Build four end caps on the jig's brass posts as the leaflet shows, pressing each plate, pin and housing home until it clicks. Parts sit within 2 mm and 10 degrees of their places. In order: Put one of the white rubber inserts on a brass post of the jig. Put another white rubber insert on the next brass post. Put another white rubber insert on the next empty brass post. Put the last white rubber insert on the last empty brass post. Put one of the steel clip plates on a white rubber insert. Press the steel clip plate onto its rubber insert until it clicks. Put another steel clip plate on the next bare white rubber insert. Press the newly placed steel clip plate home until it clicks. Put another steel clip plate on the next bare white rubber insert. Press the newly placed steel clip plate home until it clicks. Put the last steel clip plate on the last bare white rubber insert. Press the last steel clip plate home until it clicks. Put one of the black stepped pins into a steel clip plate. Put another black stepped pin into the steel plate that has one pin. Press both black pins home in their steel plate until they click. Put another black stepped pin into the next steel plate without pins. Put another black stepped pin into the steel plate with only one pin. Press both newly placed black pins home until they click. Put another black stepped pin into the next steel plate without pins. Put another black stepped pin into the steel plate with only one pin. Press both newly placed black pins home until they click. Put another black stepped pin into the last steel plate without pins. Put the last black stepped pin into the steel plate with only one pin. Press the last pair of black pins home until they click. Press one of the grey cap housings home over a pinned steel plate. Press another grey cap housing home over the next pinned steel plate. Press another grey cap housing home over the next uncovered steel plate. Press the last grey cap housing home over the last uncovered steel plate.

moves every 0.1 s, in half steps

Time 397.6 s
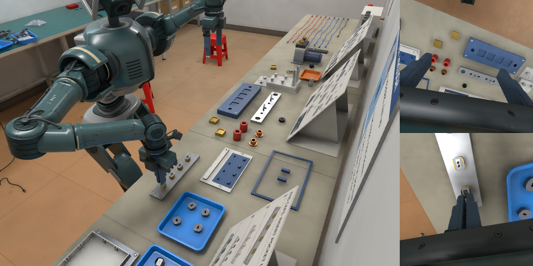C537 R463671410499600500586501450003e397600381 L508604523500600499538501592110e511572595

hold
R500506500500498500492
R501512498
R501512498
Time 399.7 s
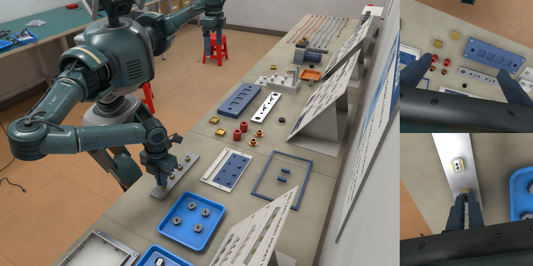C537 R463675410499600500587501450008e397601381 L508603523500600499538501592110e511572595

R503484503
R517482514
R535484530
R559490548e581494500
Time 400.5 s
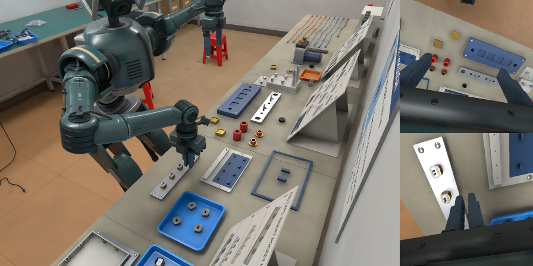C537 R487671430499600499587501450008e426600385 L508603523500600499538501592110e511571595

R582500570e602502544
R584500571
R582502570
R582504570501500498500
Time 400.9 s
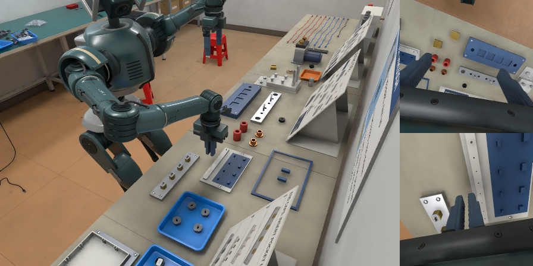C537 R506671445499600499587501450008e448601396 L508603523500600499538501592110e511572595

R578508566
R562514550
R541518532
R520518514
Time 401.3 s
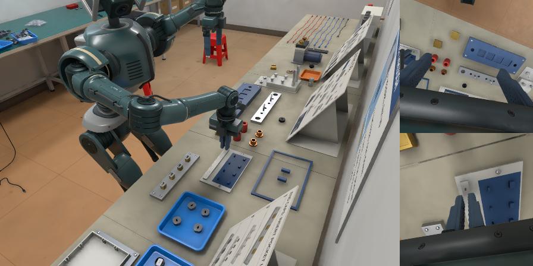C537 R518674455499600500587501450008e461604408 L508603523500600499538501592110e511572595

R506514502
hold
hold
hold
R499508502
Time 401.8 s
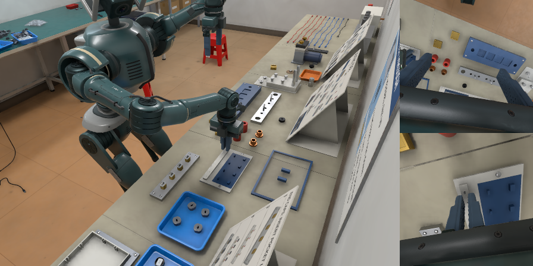C537 R518675455499600500587500450008e461605409 L508603523500600499538501592110e511572595

R499514502
R500514500500502500500
R500510500
hold
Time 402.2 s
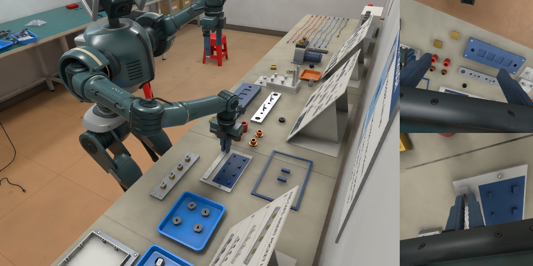C537 R518678455499600500586500449008e462606409 L508603523500600499538501592110e511572595

hold
hold
R501500498500500500497
hold
R500500500
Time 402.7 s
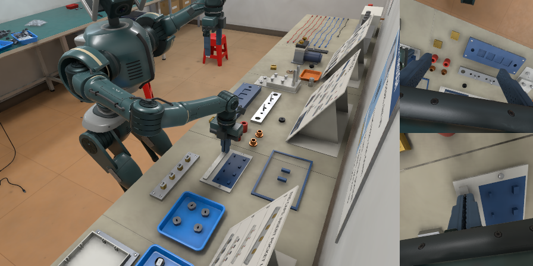C537 R518678455499600500586500449003e462606409 L508603523500600499538501592110e511572595

hold
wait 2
R500492500500500500496
R498484499
R491474492
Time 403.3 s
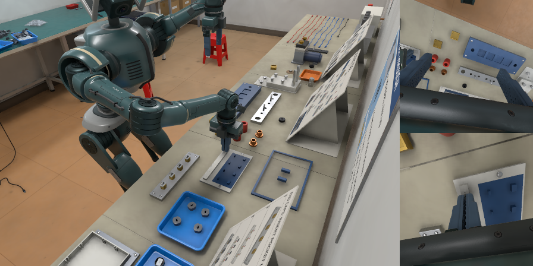C537 R518676454499600500586500449002e461605409 L508603523500600499538501592110e511572595

R479470482500500500508
R457476464
R437486447
R427492438502498501508
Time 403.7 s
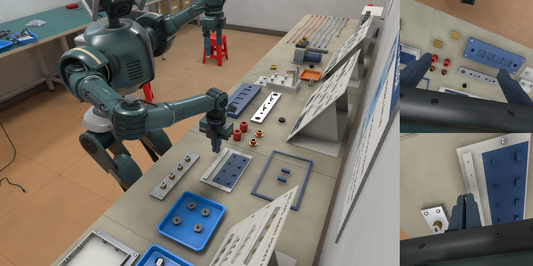C537 R507671446500600500586500449003e453602400 L508603523500600499538501592110e511572595

R425494437e424486444
R425496437499500502500 Le499496502
R425498437e417492453
R425500437e411492459
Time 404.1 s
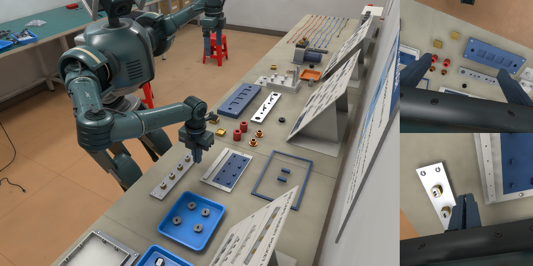C537 R490670432500600500586500450003e435601388 L508604523500600499538501592110e511572596

R427496435 Le498498499
R425500437e404498471
R425498437
R430498438
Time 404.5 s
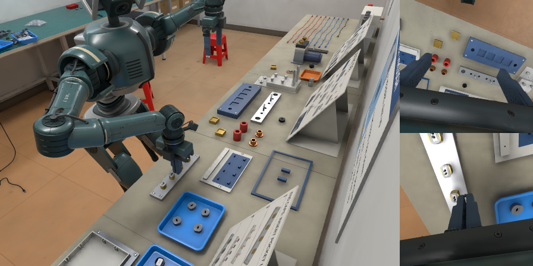C537 R474670418500600500586500450003e413599382 L508603523500600499538501592110e511571596

R433502440
R446500452
R462502468
R482506484
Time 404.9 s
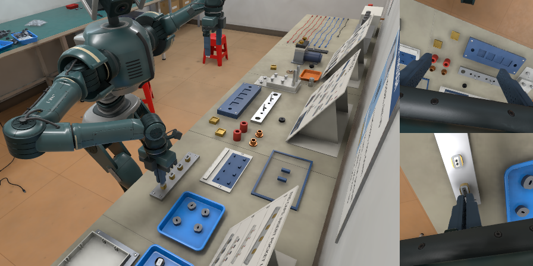C537 R463670409499600500586501450003e396600381 L508603523500600499538501592110e511571596

R495510496
hold
R500502500
hold
hold
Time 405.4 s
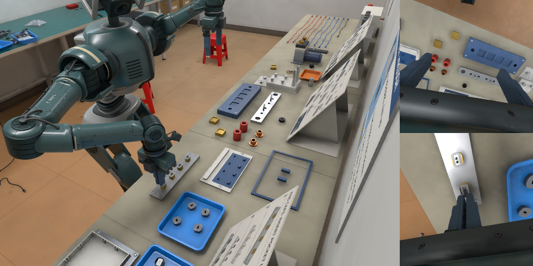C537 R463671409499600500586501450003e395600381 L508603523500600499538501592110e511571596

R500506500500500500492
R500510500
R500510500
R500508500
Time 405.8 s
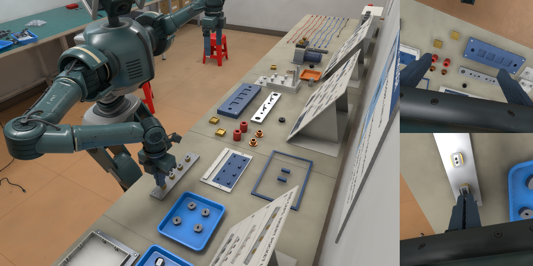C537 R463673409499600500586501450002e396601381 L508603523500600499538501592110e511571596

R500508500
R500508500
R500508500
R500508500
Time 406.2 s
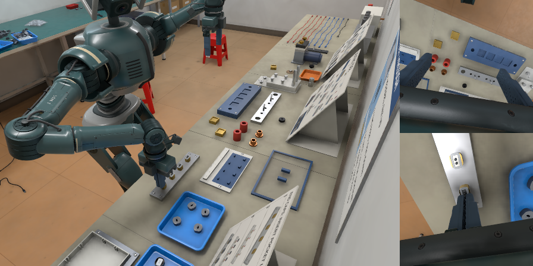C537 R463674409499600500586501450002e396601381 L508603523500600499538501592110e511571596

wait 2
R500504500
R500502500
hold
R500502500500500500510
R500502500500500500507
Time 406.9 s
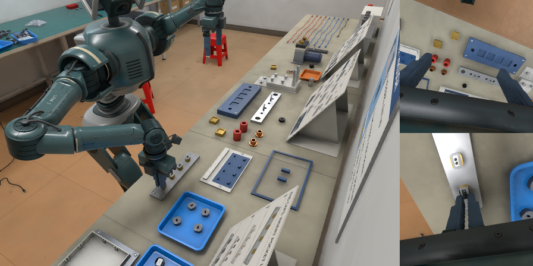C537 R462675409499600500587501450011e396601381 L508604523500600499538501592110e511571596

hold
hold
hold
hold
R500498500
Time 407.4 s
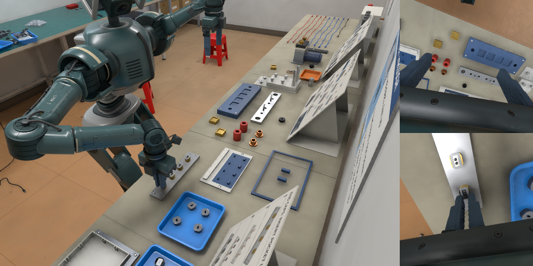C537 R462675409499600500586501450008e396601381 L508603523500600499538501592110e511571596

R500492500
R502486501
R505490507
R508496515
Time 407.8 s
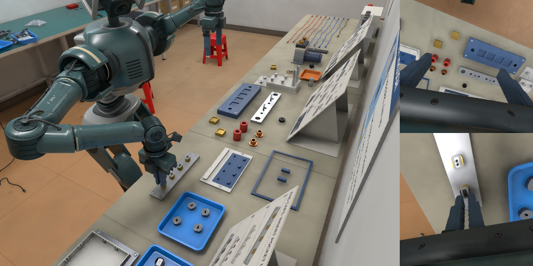C537 R463673409499600500586501450008e396601381 L508603523500600499538501592110e511571596

hold
R502500504
hold
R500500500500500500492
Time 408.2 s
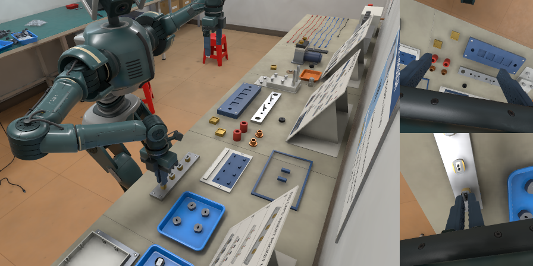C537 R464673411499600500586501450007e398601381 L508603523500600499538501592110e511571596

hold
hold
hold
R500502500
R500506500
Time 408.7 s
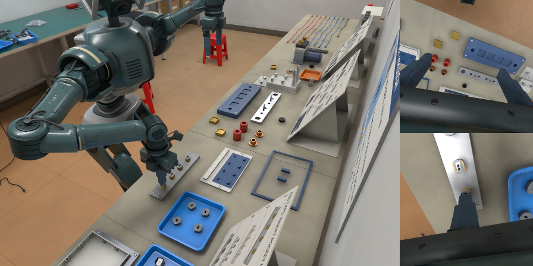C537 R464673411499600500586501450000e398601381 L508603523500600499538501592110e511571596

R500508500
R500508500
R500510500
hold
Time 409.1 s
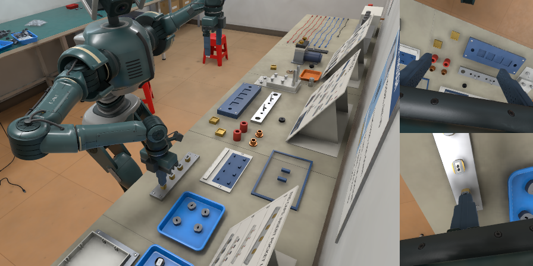C537 R464673411499600499586500450000e398601381 L508603523500600499538501592110e511571596

hold
R500498500
R501488498500498500535
R512478486500486500500
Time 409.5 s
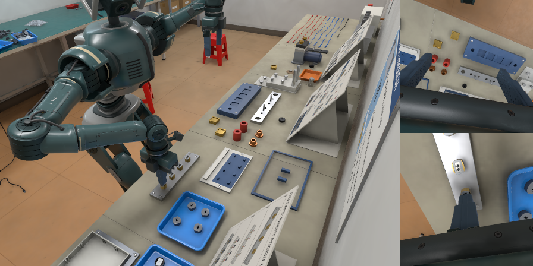C537 R464672411499600500587501450001e398601381 L508604523500600499538501592110e511571596

R522474471500470500500
R537472453500452500500
R549472439500440500500
R551472433500434500500e530486499 Le498500499
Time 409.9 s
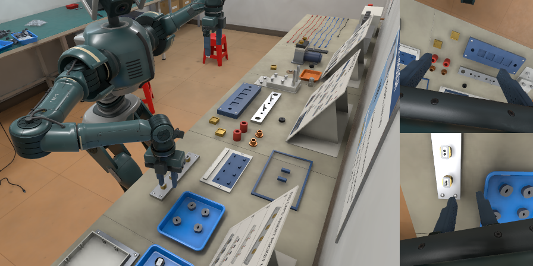C537 R471666401499600500598501481035e401599381 L508603523500600499538501592110e511571596

R553470432498432499500e533484502
R553470432498432499500
R550474435500434500500
R541480448498446499500
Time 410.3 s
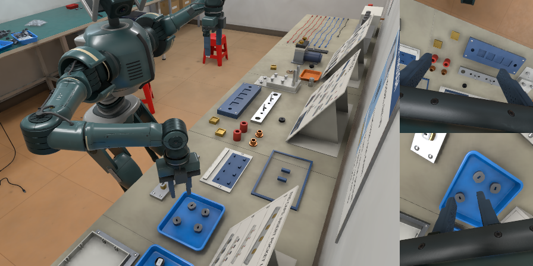C537 R482660386499600500595501532035e409597381 L508603523500600499538501592110e510571595

R528490464497462500500
R515500479497480500500
R505508494
hold
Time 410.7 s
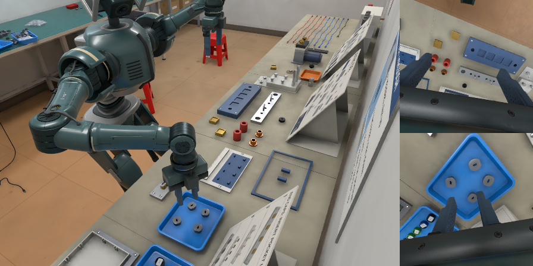C537 R486659381499600499588502548035e412597382 L508603523500600499538501592110e510571595

R500502500500500500500
hold
hold
hold
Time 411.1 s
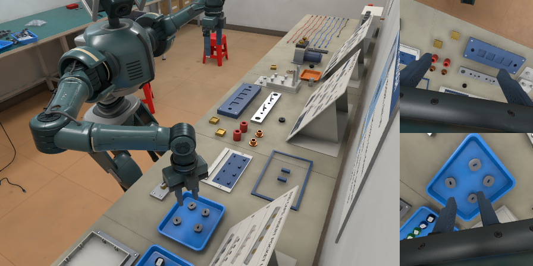C537 R486660381499600499588502548035e412597382 L508603523500600499538501592110e510571595

R499488502
R500482503500498500497
R503498515500492500500
R503526531502484501500
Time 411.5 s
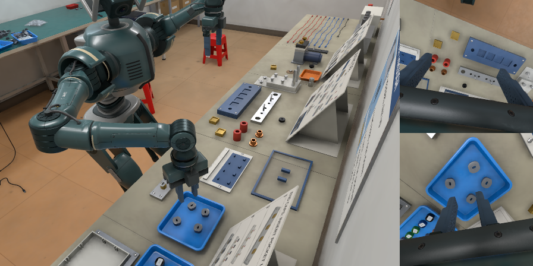C537 R487659383499600499585502552032e412596382 L508603523500600499538501592110e510571595

R505554544502478501500
R507568551502474501500
R505564538500482500500
R501550517501492498500e509510502
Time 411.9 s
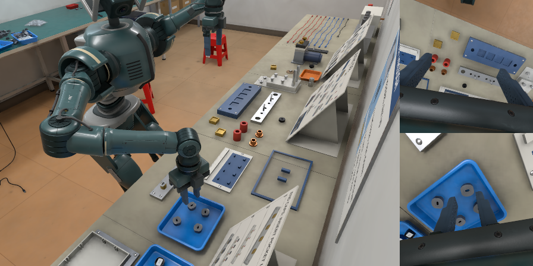C537 R488672392498600499577502564032e416600382 L508603523500600499538501592110e510571595

R500532506 Le503502500
R500518500
hold
hold
hold
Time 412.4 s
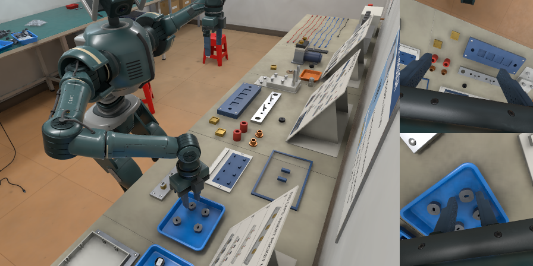C537 R488675392499600500576501565032e417602382 L508603523500600499538501592110e511571595

R500500500
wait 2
R500508500499502502500
R501516498
R501518498
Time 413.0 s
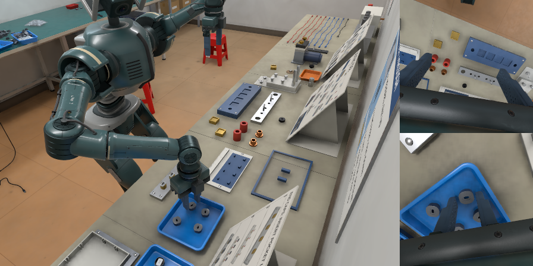C537 R488678392498600499577502564032e417602382 L508603523500600499538501592110e511571595

R500516500
R499512502
R500508500
R500504500
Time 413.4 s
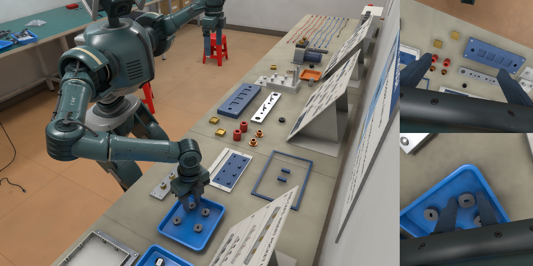C537 R488680392498600499577502564032e418603383 L508603523500600499538501592110e511571595

R500502500
R500500500498502499478
R500500500
R500500500500500500500
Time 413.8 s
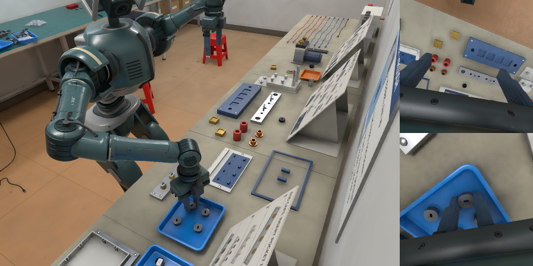C537 R488680392499600498577502563025e418603383 L508603523500600499538501592110e511571595

hold
hold
hold
R500482500
R499464502
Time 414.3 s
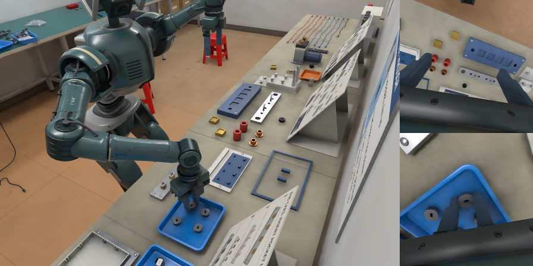C537 R488680392498600499577502564025e417603382 L508603523500600499538501592110e511571595

R499454507500498500500
R497454519500496500500e496478499
R493464552500490500500
R491474584500484500500
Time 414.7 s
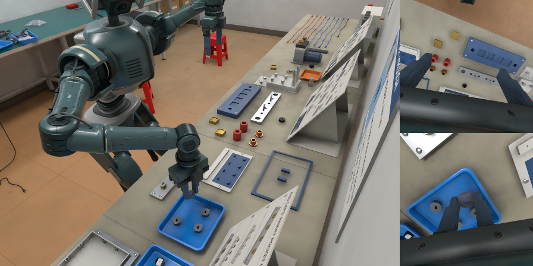C537 R487669397499600499575502567025e416599382 L508603523500600499538501592110e511570596

R488486600500480500500
R489492603502480501500
R487496605502480501500
R487500605502480501500
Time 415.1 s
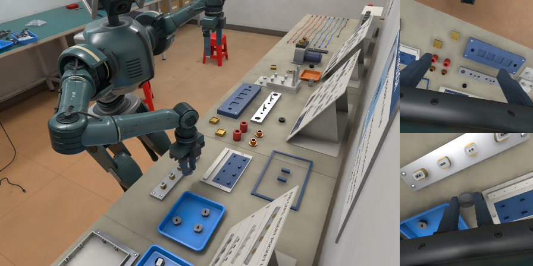C537 R485667420499600498564502577025e422599384 L508603523500600499538501592110e511571596

R489502603500480500500
R490504596500480500500
R492510574503484500500e545494518
R494514550503490500500e535494514
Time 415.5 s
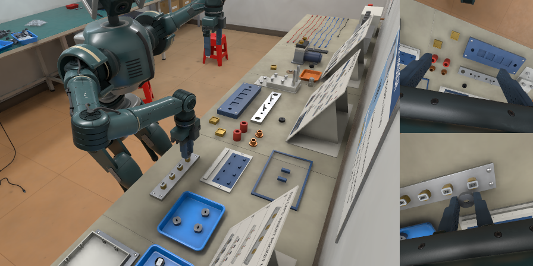C537 R483668441499600498552502585025e433599388 L508604523500600499538501592110e511571596

R498514524
R499512507500498500500
hold
hold
